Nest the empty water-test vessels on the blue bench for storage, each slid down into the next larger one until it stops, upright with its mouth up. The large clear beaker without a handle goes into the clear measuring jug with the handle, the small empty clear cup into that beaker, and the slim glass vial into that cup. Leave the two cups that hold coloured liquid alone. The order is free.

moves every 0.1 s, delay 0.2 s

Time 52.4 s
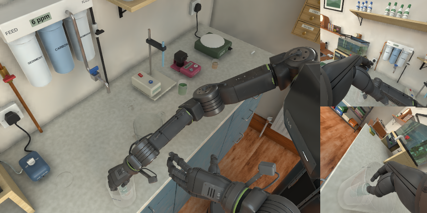C548 R463707340490599508411495454006t513526605i513553605m506537562r492534555l482532549e543656398 L517621319486545588598517507080t513510603i518411604m503411605r489410602l476412586e579660242

R504495504492499494500
hold
hold
hold
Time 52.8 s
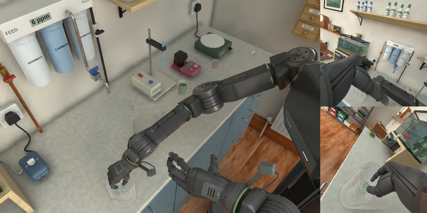C548 R463705340497600499411496454006t513526605i513553605m506537562r492534555l482533550e543656400 L517621320486545588598517507080t513510603i518411604m503411605r489410602l476412586e579660242

hold
Rt499494500i499506500
Rt499488500i499511500
R501499501t500484500i499516500
Rt500482500i500518500
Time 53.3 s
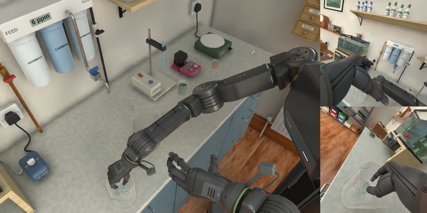C548 R464705340497600498411497454013t512522605i513558605m506537562r492534555l482533550e543656400 L517621319486545588598517507080t513510603i518411604m503411605r489410602l476412586e579660241

Rt500481500i500518500
Rt500481499i500518499
Rt500484499i500516498
Rt501486497i501515496
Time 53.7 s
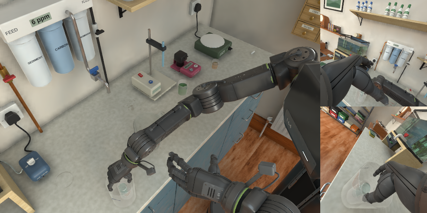C548 R463705340497600498411497454042t512502605i512577606m506537562r492534555l482533550e543656400 L517621319486545588598517507080t513510603i518411604m503411605r489410602l476412586e579660242

Rt501485496i501517495
Rt501482495i501518494
R502496501t502480493i500520492
R502491502500501500500t502477492i500521491
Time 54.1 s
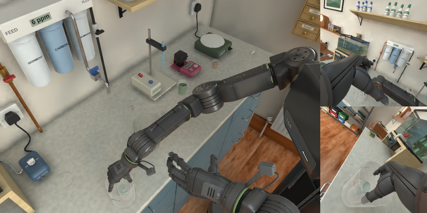C548 R463705340497600498411497454044t513501606i513579607m506537562r492534555l482533550e543656400 L517621320486545588598517507080t513510603i518411604m503411605r489410602l476412586e579660242

R503479506t501476491i500524490
R505461513500503500500t501473490i500525489
R507448523500504500500t501471489i500527488
R510443531500505500500t501469487i500529486
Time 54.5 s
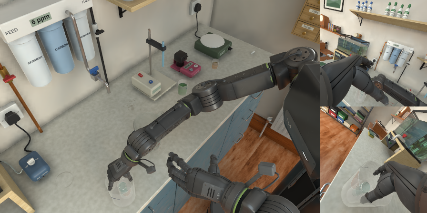C548 R464699342497600499411497455044t514501606i513578607m506537562r492534555l482533550e542655404 L517621319486545588598516507080t513510603i518411604m503411605r489410602l476412586e579660241

R511444537500505500500t500468486i500531485
R511446541500506500500t500466484i500533483e499481539
R511448544500506500500t500465483i500535482e500477540
R512451546500507500500t501464483i500536481e501468544
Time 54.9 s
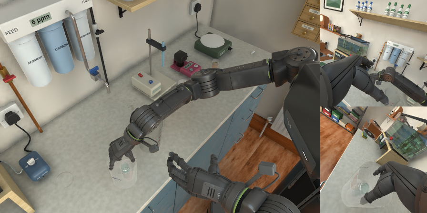C548 R467680353496600499408496461045t513500606i513577607m506537562r492534555l482533550e542650417 L517621320486545588598517507080t513510603i518411604m503411605r489410602l476412586e579660241

R514454548500507500500t501464482i500537479e504460547
R516457551500508499500i500537479e509456549
R519464554500508499500t502463481e516456551
R524475557500508499500t502463481e524460553
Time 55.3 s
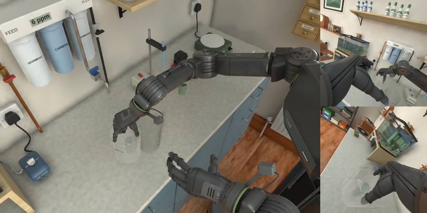C548 R471663370495600499405495469045t513500606i513577607m506537562r492534555l482533550e544638434 L517621320486545588598516507080t513510603i518411604m503411605r489410602l476412586e579660241

R528490558500509499500i501538479e529470550
R531506557499510499500i501538479e535487548
R530517549500509499500t502462480i501538479
R524520535500507499500i501538479
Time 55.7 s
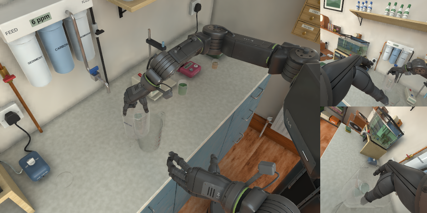C548 R480658390496600499402495480045t513500606i513577607m506537562r492534555l482533550e554627452 L517621320486545588598517507080t513510603i518411604m503411605r489410602l476412586e580660241

R516516521500505499500t502462481i501538479
R508509510i501538479
Rt503463481i501538479
hold
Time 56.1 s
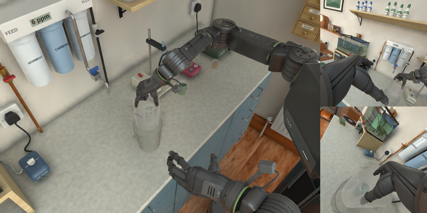C548 R487665399496600499401496487045t513500606i513577607m506537562r492534555l482533550e561629460 L517621320486545588598517507080t513510603i518411604m503411605r489410602l476412586e579660242

hold
hold
hold
hold
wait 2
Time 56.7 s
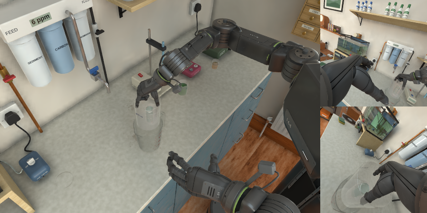C548 R487665399496600499401496487045t514499606i513577607m506537562r492534555l482533550e562629460 L517621320486545588598517507080t513510603i518411604m503411605r489410602l476412586e579660242

hold
hold
Ri500538479
Rt503463481
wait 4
Rt502463482
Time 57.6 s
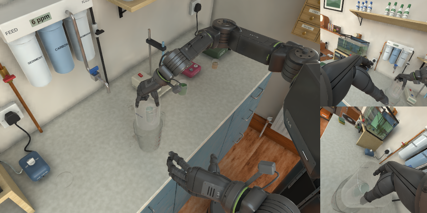C548 R487665399496600499401496487045t514500606i513577607m506537562r492534555l482533550e562629460 L517621320486545588598517507080t513510603i518411604m503411605r489410602l476412586e579660242

hold
Ri501538479
hold
Rt502463482i501538479
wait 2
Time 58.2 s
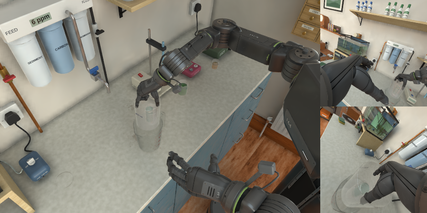C548 R487665399496600499401496487044t514500606i513577607m506537562r492534555l482533550e562629460 L517621320486545588598517507080t513510603i518411604m503411605r489410602l476412586e579660242

hold
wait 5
R501501501
R501505502i500538479
R501520502
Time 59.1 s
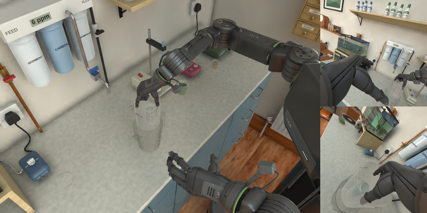C548 R487665400496600499401496487045t514500606i513577607m506537562r492534555l482533550e562629460 L517621320486545588598517507080t513510603i518411604m503411605r489410602l476412586e579660242

R501535501
R501549500
R501555500t502464482
R501556500e500521495
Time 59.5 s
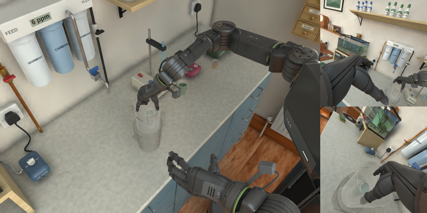C548 R487676400496600500401496487045t514500606i513577607m506537562r492534555l482533550e562633460 L517621320486545588598517507080t513510603i518411604m503411605r489410602l476412586e579660242

R502553500t502464483i501538479e499518494
R502545500i501538479
R502536500t502465483i501538479
R501526500
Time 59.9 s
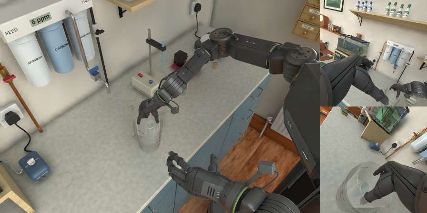C548 R487695400497600500401496487045t514500606i513577607m506537562r492534555l482533550e563640459 L517621320486545588598517507080t513510603i518411604m503411605r489410602l476412586e579660242

R501518500
R501511500
R502506500
hold
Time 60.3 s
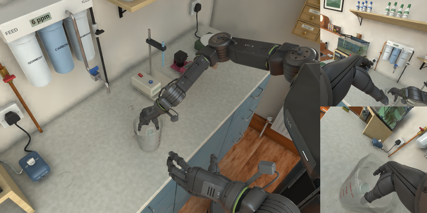C548 R487704400496600499401496487044t514500606i513578607m506537562r492534555l482533550e563644458 L517621320486545588598517507080t513510603i518411604m503411605r489410602l476412586e579660242

hold
R501501500
hold
Rt503464483
hold
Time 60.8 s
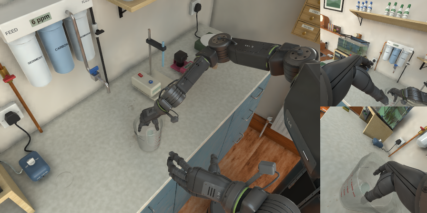C548 R487704400497600499401497487044t514501606i513578607m506537562r492534555l482533550e562644457 L517621320486545588598517507080t513510603i518411604m503411605r489410602l476412586e579660242

hold
Rt503465483
hold
Rt502465484
Rt500488496i499512496
Rt499500498i499499498
Rt499501499i499498499
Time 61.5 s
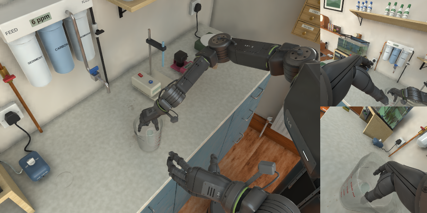C548 R487704400497600500401497487044t513501606i513578607m506537562r492534555l482533550e562644457 L517621320486545588598517507080t513510603i518411604m503411605r489410602l476412586e579660242

Rt499499500i500501500m500500499l500500499
Rt500505500i501496500m500500497r500500498l500500498
Ri501494500
Rt501506500m500500497r500500497l501500498
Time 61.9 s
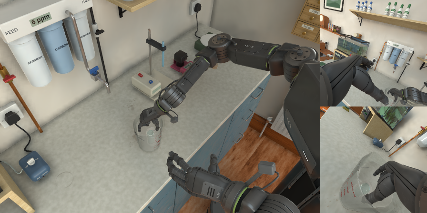C548 R487704400497600500401496487042t512502606i512577607m506537561r492534555l482533549e563644457 L517621320486545588598517507080t513510603i518411604m503411605r489410602l476412586e579660242

Rt500503500m500500497l501500498
Rt500495499i500505499m500500503r500500502l500500502
Rt500496499i500504499
Rt500501499i500498499m500500503l500500502
Rt500501500i500499500m499500501l500500501
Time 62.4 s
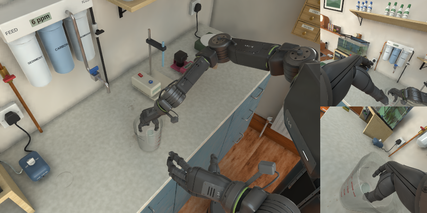C548 R487704400496600500401496487036t513506605i513572606m506537560r492533553l482533548e563644457 L517621320486545588598517507080t513510603i518411604m503411605r489410602l476412586e579660242

R501498500t500504500i500496500
R500494500t499499500i499502500m500500501
R500486500t500499500
R500474500
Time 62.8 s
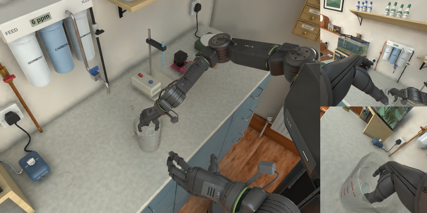C548 R487704400496600500401496487033t513507605i513571605m505537562r492534555l482533550e563644457 L517621320486545588598517507080t513510603i518411604m503411605r489410602l476412586e579660242

R501462500500501500500i500501500
R501452500
R503450499499500502500
R508457499497501507500
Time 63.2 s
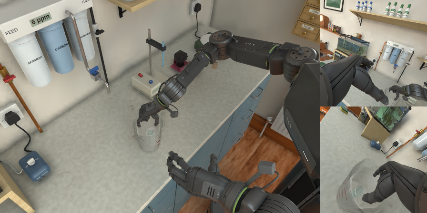C548 R486692400496600500401496488036t513506605i512573605m505537563r492534555l482533550e563640459 L517621320486545588598517507080t513510603i518411604m503411605r489410602l476412586e579660242

R516467499495502512500
R527478500493502516500
R536485501492500518500
R541492503491499519500
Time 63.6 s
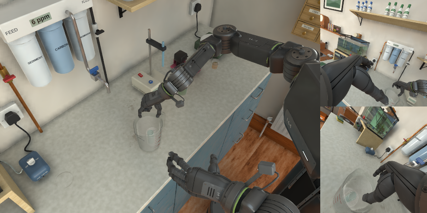C548 R491679400484599495402483490036t513506605i512573605m506537563r492534555l482533550e568637464 L517621320486545588598516507080t513510603i518411604m503411605r489410602l476412586e579660242

R543498505491497519500
R541504508491496519500
R537509510492495517500
R528512509493495513500
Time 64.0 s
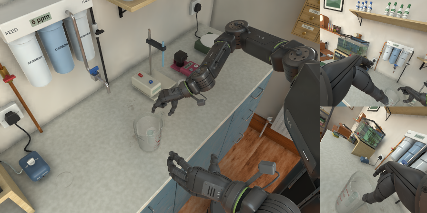C548 R504677401461591484409459491036t513506605i512573605m506537563r492534555l482533550e584637473 L518621320486545588598517507080t513510603i518411604m503411605r489410602l476412586e579660242

R519511506495496509500
R510507503
hold
R501500500500499500500
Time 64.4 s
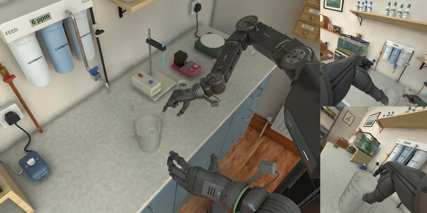C548 R511681403450584477416447490036t513506605i512573605m506537563r492534555l482533550e593635476 L517621320486545588598517507080t513510603i518411604m503411605r489410602l476412586e579660242

hold
hold
hold
hold
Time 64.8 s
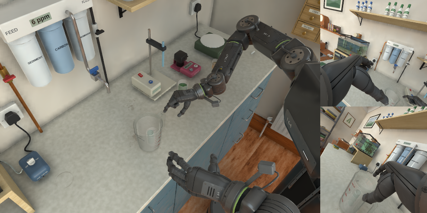C548 R511681403451584476416447489036t513506605i512573605m506537563r492534555l482533550e594635476 L517621320486545588598517507080t513510603i518411604m503411605r489410602l476412586e579660242

R501500499
R501500498
hold
hold
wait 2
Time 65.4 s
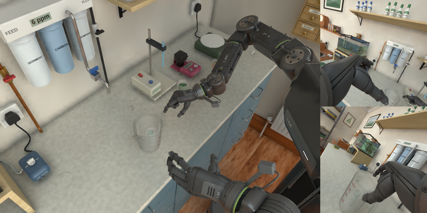C548 R511681403451584476416447489036t513506605i512573605m506537563r492534555l482533550e593636476 L517621320486545588598517507080t513510603i518411604m503411605r489410602l476412586e579660242

hold
hold
hold
hold
